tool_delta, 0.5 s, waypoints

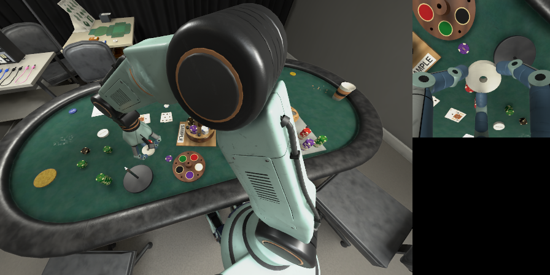R -244 500 287, 1 100 0, -95 1 -32, 44, tips 0 -28 146, 31 13 146, -24 14 146. Base. Camera 1477, 0 83 56, 100 0 0

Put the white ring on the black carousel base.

R513606486500500474485t500512496i484492494m515491494 B500500500
